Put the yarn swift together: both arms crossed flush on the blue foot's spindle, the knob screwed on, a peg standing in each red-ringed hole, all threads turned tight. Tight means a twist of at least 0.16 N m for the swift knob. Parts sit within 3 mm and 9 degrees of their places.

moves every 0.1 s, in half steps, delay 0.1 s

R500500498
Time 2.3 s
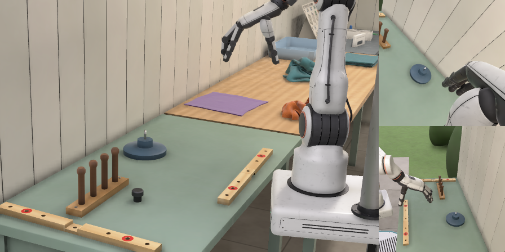C518 R555609768501600499401501513136t521485675i530648677m506649678r482650673l460647646e595542665

R486500498t500506501i500494501m500494500r500494500l500496502
R465500497500504500500t500511501i500489501m500488500r500488500l500492504
R441502494500506500500t500511501i500488501m500488500r500488500
R422506491502506500500t500512500i500489500m500488500r500488500
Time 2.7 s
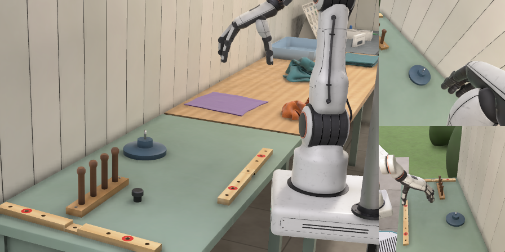C518 R550609767501600499401501515125t521493677i530639678m506640678r482641673l460641649e595542665

R404510489502508502500t500512500i500489500m500488500r500488500l501497502
R391512489502510502500t500512500i500490500m500488500r500488500l501496502
R387516488502510502500t500513500i500489500m500488500r500488500
R385520488503510504500t500512500i500489500m500488500r500489500l500494503
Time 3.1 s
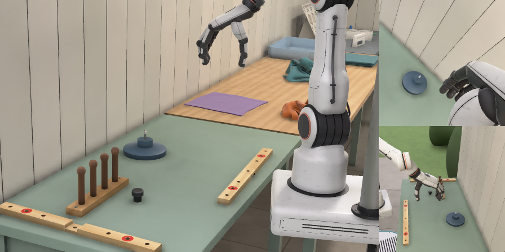C518 R529612766502600499402502522097t521507677i530626678m506625678r482626673l461636651e594542666

R385526490503510504500t500501500i500501500m500499500r500496500l500491503
R385530490503510504500t500507500i500497500m500498500r500496500l500487503
R387532490503510504500t500501500i500497500m500497500l500498501
R389536489503510504500t500503500i500496500l499501499
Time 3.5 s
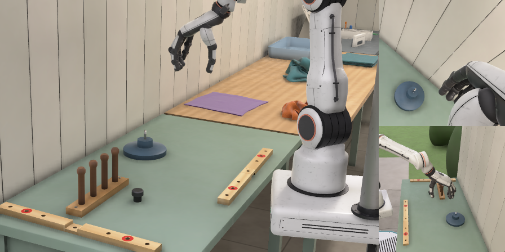C518 R505618764502600499404502529082t521516677i530620678m506619678r482618673l462621657e590543670

R391538489503510506500i500500499m500499500l499502498
R393540489503510506500t500510499i500496499m500498499l499496499
R404540489503510504500t500501500i500498500m500499500l499506498
R414538492503508504500t500504500i500497500m500498500l499501498
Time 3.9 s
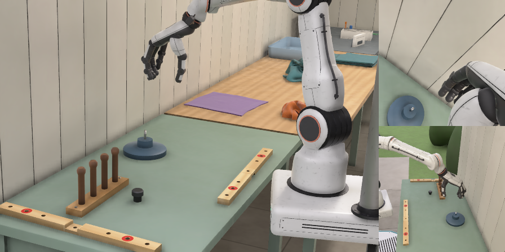C518 R481626762502600499407502536072t522522676i530615678m506615677r482616673l461619657e581545677

R432530493503506504500t500495500i500500501m500500501
R451522495503504504500t500497500m500501500l500498500
R473512496i500501500m500501500l500498500
hold
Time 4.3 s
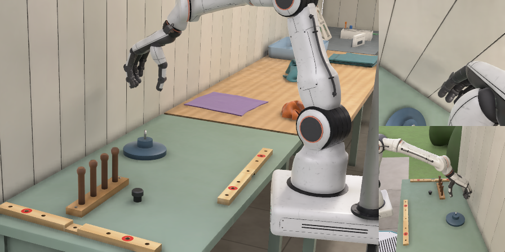C518 R468633761501600500408501540075t521519676i530615679m506615678r482616673l461621655e573548681

R500498498
hold
hold
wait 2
R504496499
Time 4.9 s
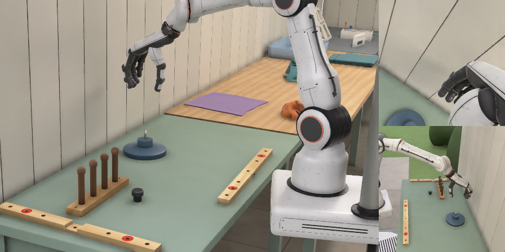C518 R467633760500600500408500540076t521518676i530615678m506615678r482616673l461619655e573548681

hold
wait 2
R502500498
R502506498e500508500
R502518498e500522500
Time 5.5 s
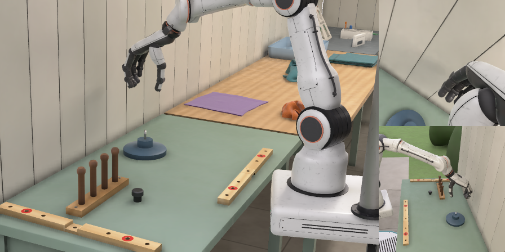C518 R467633761500600500408500540076t521518676i530615678m506615678r482616673l461619655e573548681

R502532498e500536500
R502544500e500542500
R502552500e498544502
R502548500e498542500
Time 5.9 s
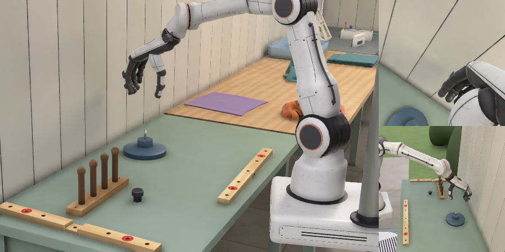C518 R467640760500600500408500540076t521518676i530615678m506615678r482616673l461619655e573555681

R502540498e500540500
R502538498e500540500
R502538498e500540500
R502538500e500540500
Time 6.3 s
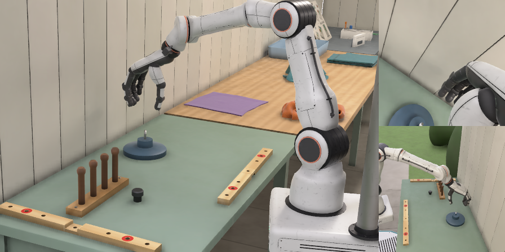C518 R467650760500600500408500540076t521518676i530615678m506615678r482616673l461619655e573564681

R502538500e500540500
R502536500e500540500
R502538498e500540500
R502538498e500540500
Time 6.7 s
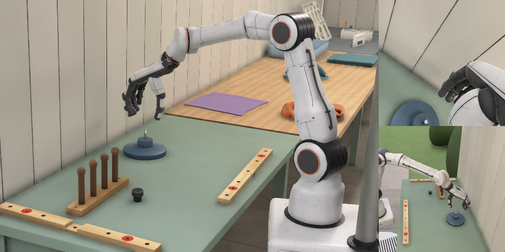C518 R467659760500600500408500540076t521518676i530615678m506615678r482616673l461619655e573573681

R502534500e500540500
R502524500e502540498
R502510500
hold
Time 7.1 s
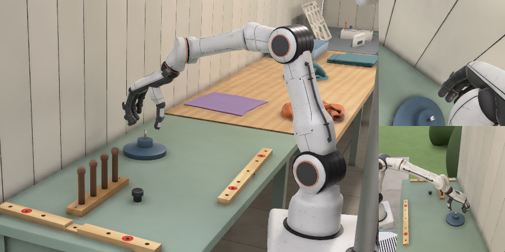C518 R467666760500600500408500540076t521518676i530615678m506615678r482616673l461619655e573581681

hold
hold
hold
R502516498
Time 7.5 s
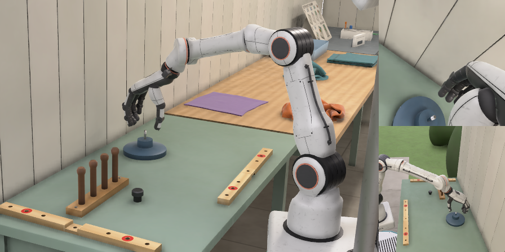C518 R467666761500600500408500540076t521518676i530615678m506615678r482616673l461619655e573582681

R502534498
R502546500500502500500
R502546500
R502544498
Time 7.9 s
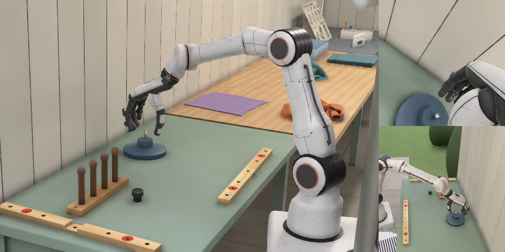C518 R468673760500600500409500540076t521518676i530615678m506615678r482616673l461619655e572582682

R502542498
R508532497500500502500
R515522494
R523508491
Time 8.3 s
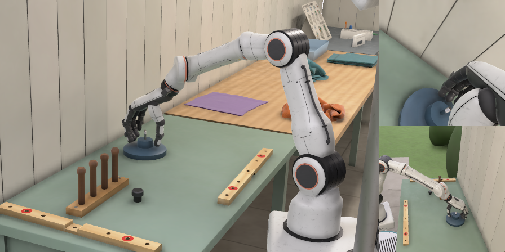C518 R468682760500600500409500541076t521518676i530615678m506615678r482616673l461619655e571583683

R527502488
R528502486
R528502486m500498500
R530502486i500495500m500495500
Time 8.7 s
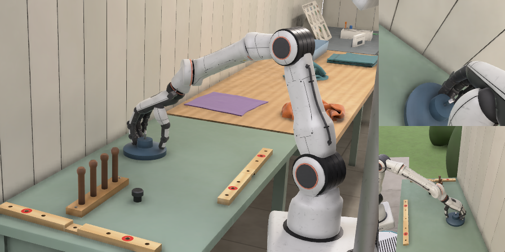C518 R472683759499600501409499541078t521518676i530617678m506617678r482616673l461619655e574581681

R534504485i500492500m500492499
R532504485i500491500m500491499
R528502486i499491500m500491499
R513498492i499491500
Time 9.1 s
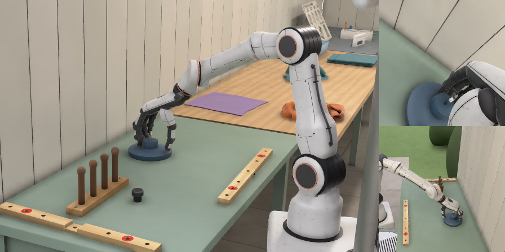C518 R478683756498600501409498541080t521518677i530619678m505619678r482616673l461619655e578580677

R500494500i499491499m501492499
R492484503
R492472503
R494462503i500498500
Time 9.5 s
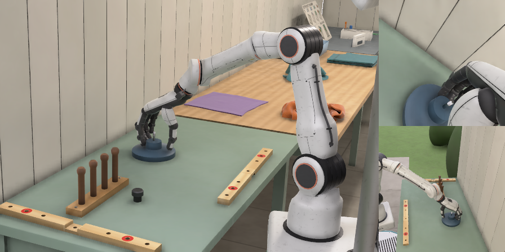C518 R479682755499600500409499541073t521518677i530613678m506613677r482616673l461619655e578580677

R496460503i500501501m500502501
R498474500i500504501m500504501
Ri500505500m500504500
Rm500503500
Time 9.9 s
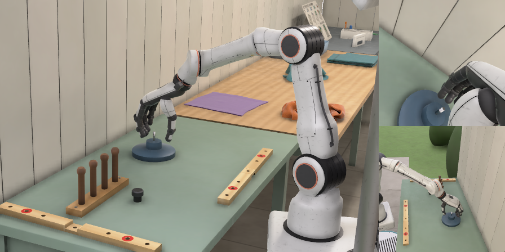C518 R477674756499600500409500541073t521518677i529612678m506612678r482616673l461619655e579579676

hold
R502496500t500503500i500497500m500497500r500497500l500498500
R502478498t500509500i500491500m500491500r500492500l500492500
R503456494500498500500t500512500i500488500m500488500r500488500l500489500
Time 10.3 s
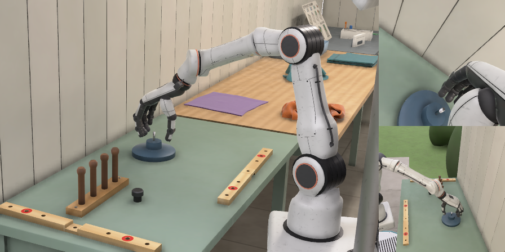C518 R477674756500600500409500541075t521518677i530615678m506614678r482616673l461618655e579579676

R507442475500494500500t500511500i500489500m500489500r500488500l500489500
R513440448500488500500t500505500i500498500m500499500r500494500l500494500
R521448416500478500500t500499500i500499500m500499500l500499500
R523456394500472500500t500502500i500498500m500499500r500499500l500498500
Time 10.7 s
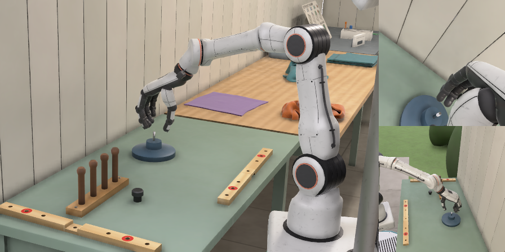C518 R478664751499600500407499536050t521531677i529602678m506602678r482602673l461606655e583578671

R526460383500470498500t500507499i500495500m500496500
R523462378498470498500t500502500i500499500m500499500
R515466377498468498500t500505499i500498500m500498500
R507472378498466498500t500498500i500501500m499500500
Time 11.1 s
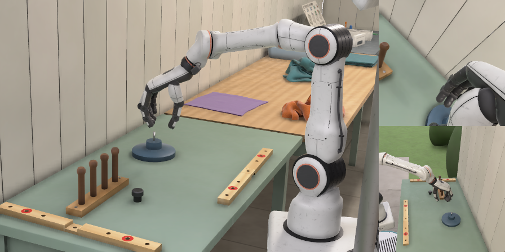C518 R483655727499600501401499516044t521534676i529600678m506601678r482602673l461604655e595576659

R497476375496464499500
R489480376496464499500m500501500
R478486376496464499500
R471492377496462499500
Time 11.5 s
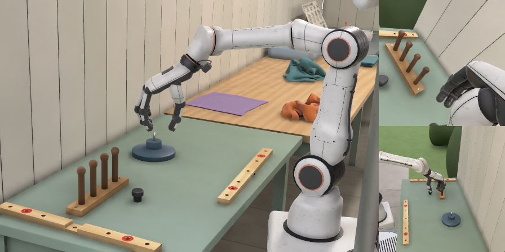C518 R483649700499600502400499490046t521533676i529600678m505601678r482601673l461604655e604576654

R462496376496462499500
R459500381496462501500
R453504381496462501500
R445508384496462501500
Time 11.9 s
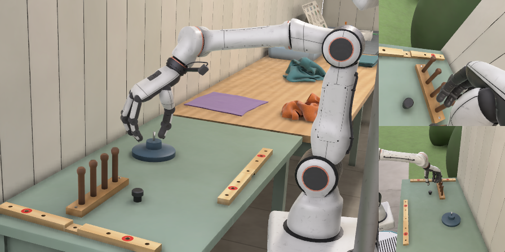C518 R476648674500600502407501463047t521533676i529600678m506601678r482601673l461604655e602576656

R440516391496464501500
R435524394496464503500
R428532401496466503500
R422538408496468503500
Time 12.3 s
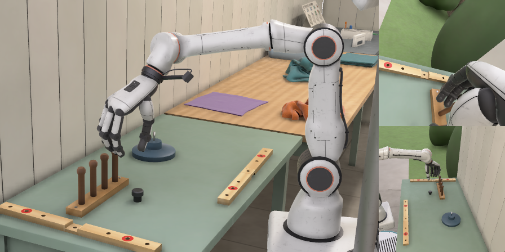C518 R463651650501600502421502439047t521533676i529600678m506601678r482601673l461604655e588576660

R418546417496470503500
R414552423496470503500
R411558430496472503500
R412560436496474503500
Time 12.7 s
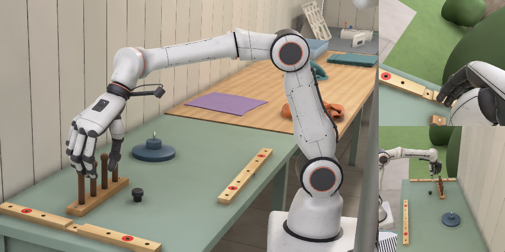C518 R445661632501600501438502422047t521533676i529600678m506601678r482601673l461604655e564582659

R421556444496476503500
R433552451496480503500
R453546466497486505500
R471540482499492504500
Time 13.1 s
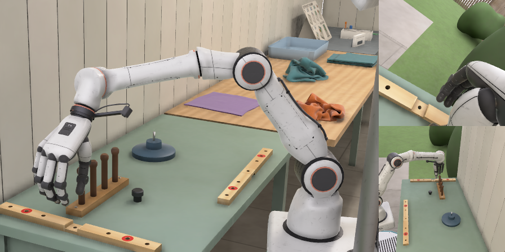C518 R428673619502600501453501412047t521533676i529600678m506601678r482601673l461604655e541595656

R489522493
hold
R500498502
R500498502
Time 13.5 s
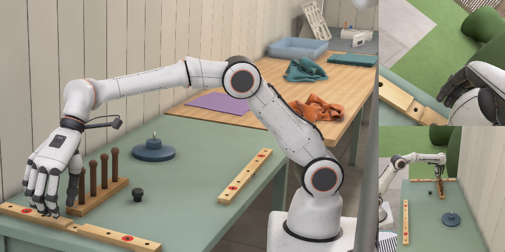C518 R425679616500600501456501410047t521533676i529601678m506601678r482601673l461604655e537598655

hold
hold
hold
R503498504
hold
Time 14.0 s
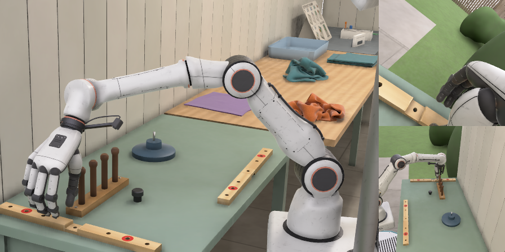C518 R424679616500600500456500410047t521533676i529601678m506601678r482601673l461604655e537598655

hold
hold
R502512500
R504528497
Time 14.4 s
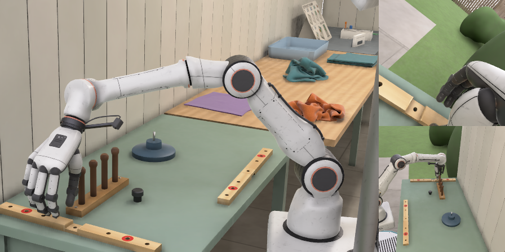C518 R424679617500600500456500410047t521533676i529601678m506601678r482601673l461604655e537598655

R504538497
R504534499
R502530502
R502524502
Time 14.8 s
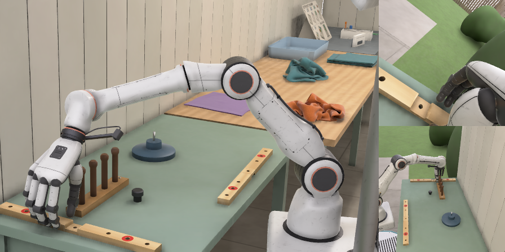C518 R425687616500600500456500410047t521533676i529601678m506601678r482601673l461604655e536599655

R502512502
hold
hold
R502502502t500503500i500496500m500495500r500495500l500495500
R502500502
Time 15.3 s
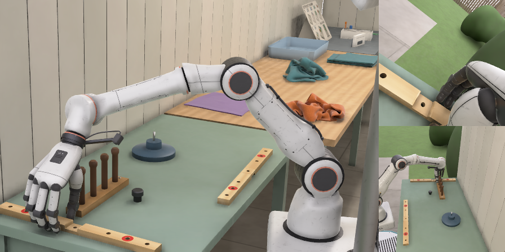C518 R425689616500600500456500410047t521533676i529600678m506601678r482601673l461604655e535600655

Rm500495500r500495500l500495500
Rt500503500i500496500m500495500r500495500l500495500
Rt500503500i500496500m500495500r500495500l500494500
Ri500496500m500495500r500495500l500494500
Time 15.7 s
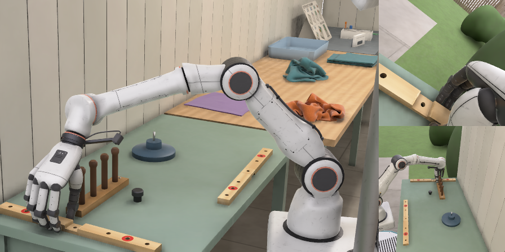C518 R425689616500600500456500410039t521535676i529596678m506594678r482594673l460597655e535600655

Rt500504500i500496500m500499500r500495500l500494500
Rt500504500i500496500m500501500r500495500l501494500
Rt500499500i500496500r500499500l501494500
Rt500499500i500499500l500494500
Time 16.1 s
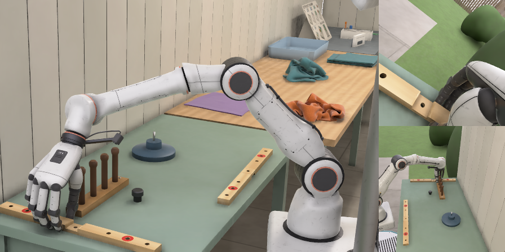C518 R425689616500600500456500410034t521536677i529591678m506592678r482590673l461589655e535600655

Rt500511498i500496499m500497499r500497499l500502500
Rt501521495i500492497m500494498
Rt502529492i500488496m500492497r500496499
R502498500m500494498
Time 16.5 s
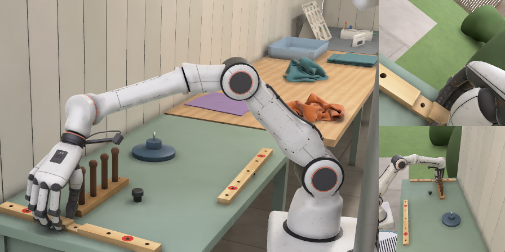C518 R425689616500600500456500410031t521538676i530590678m506591677r482590673l461589655e535600655

R502480500t502526493i499487496r501495498l500499500
R502456500m500494498
R502426502
R502406502i500486496r500497499
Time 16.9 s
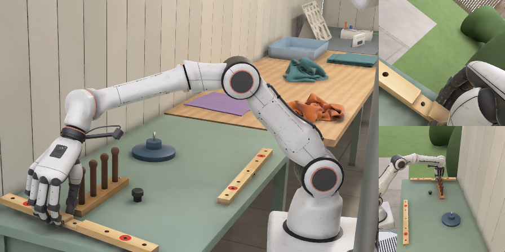C518 R425685616500600500456500410030t523539676i529591678m506590677r482589672l461589655e536599655

R503394504
R505390507
R512392527500506498500
R519404550498512498500
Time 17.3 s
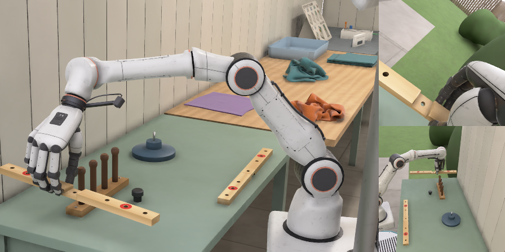C518 R425661617499600500455500410030t523539676i529591678m505590677r482589672l461589655e539596655

R528430583498520498500
R535456608500526498500t499525493
R537476622500526498500
R539484622500526498500
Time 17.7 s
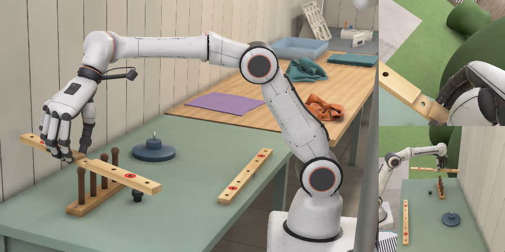C518 R430649633500600499444499417030t523539676i529591678m505590677r482589672l461589655e548590660

R540490624500524498500
R540492624502522498500
R540496626502522498500
R539498622502520498500
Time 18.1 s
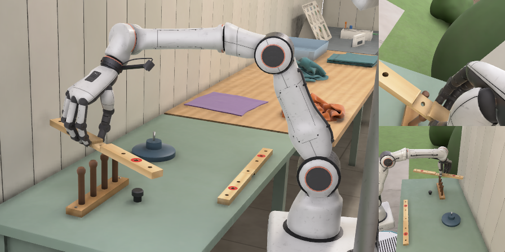C518 R438647659500600498429499429030t523539676i529591678m505590677r482589672l461589655e560584666

R540500624502518498500
R540502624500516498500
R539504622500516498500
R540506624502516498500
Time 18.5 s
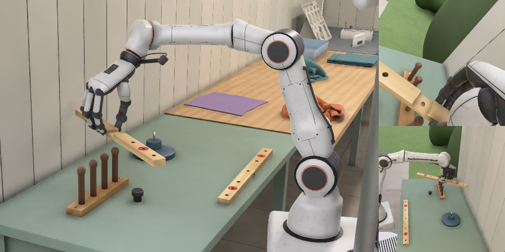C518 R448647689499600498419498441030t523539676i529591678m505590677r482589672l461589655e566582671

R540508624502514498500
R539510622502512498500t498525493r500498500
R539512622502512498500
R539512622502512498500
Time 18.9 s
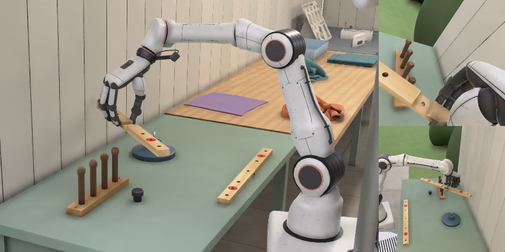C518 R456649715500600498413499450030t522539676i529591678m505590677r482589673l461589655e567583678

R537516622502510498500r501496499
R537520620502508498500
R539524620502506498500
R539524616500506500500
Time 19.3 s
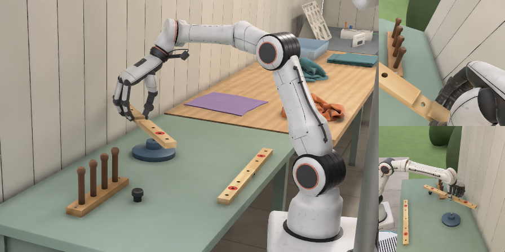C518 R464653742500600498410499456030t522539676i530591678m505591677r483590673l461589655e565587688

R535524604
R529526589502504500500
R521528564
R513526537502502498500
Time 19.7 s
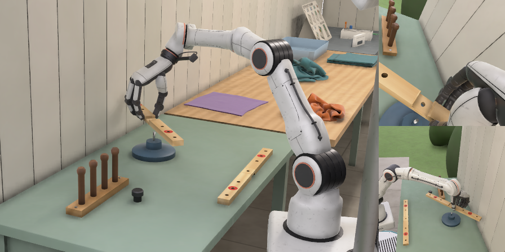C518 R470659762500600497409499459030t522539676i530591678m505591677r483590673l461589655e563594700

R506516513
R502504502
hold
hold
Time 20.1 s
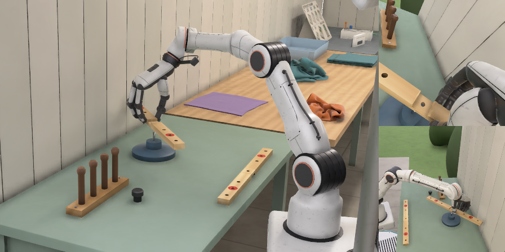C518 R472663767501600498408500460030t522539676i530591678m505591677r483590673l461589655e562596704

hold
hold
R501496494
hold
hold
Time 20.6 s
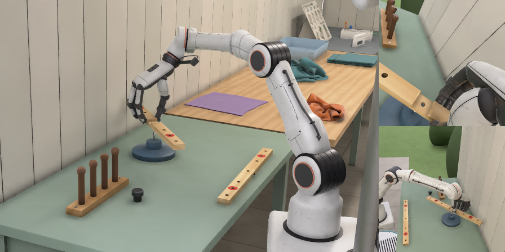C518 R472663766501600498408500460030t522539676i530591678m505591677r483590673l461589655e562596703

hold
R502506498
R502518498498502500500
R502522498
R502520498
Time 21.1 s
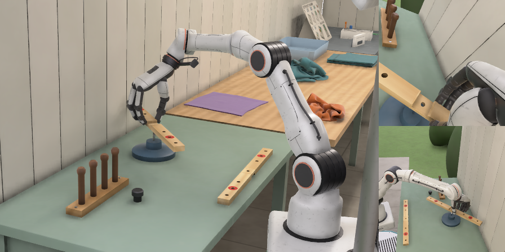C518 R472664766501600498408500460030t522539676i530591678m505591677r483590673l461589655e562596703

R502518498
R502518498
R502522498
R502524498
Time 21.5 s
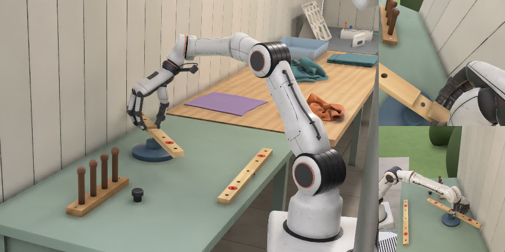C518 R472669766501600497408500461030t521539676i530591678m505591677r483590673l461589655e562596704

R502524498
R502526498
R502516498
hold
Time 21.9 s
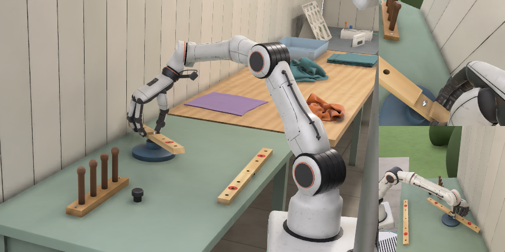C518 R472675766501600497408500461030t520539676i530591678m505591678r483589673l461589655e561597704

hold
R502496498
hold
R503494495504500501500
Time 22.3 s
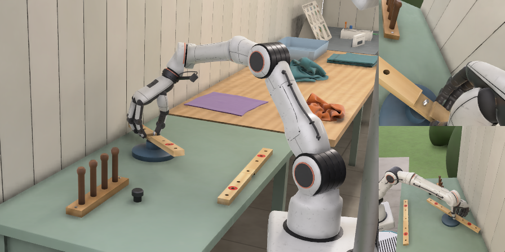C518 R472676766501600497408500461030t520539676i530591678m505591678r483589673l461589655e562597704

R503490495508502503500
R503488494513502504500
R505488493513502506500
R505492495508500503500
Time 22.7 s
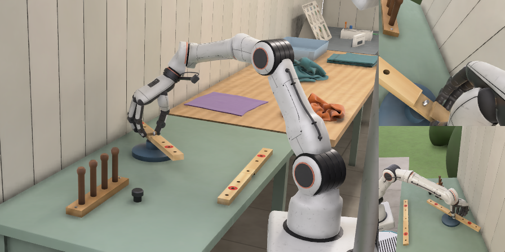C518 R472675766498600504408500461030t520539676i530591678m505591678r483589673l461589655e564593701

Rt501525493i499485495m501493497r500497499
R502498500500500500500
hold
R502496498
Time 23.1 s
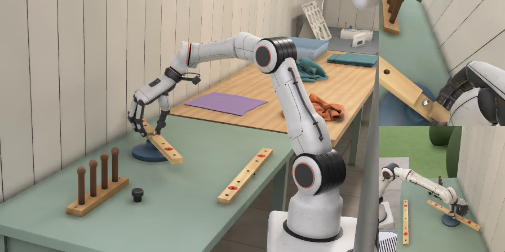C518 R472675766497600507408500461030t521539676i529591678m506591677r483589673l461589655e565592698

hold
R502496498500498500500
hold
R500500500
R500504500
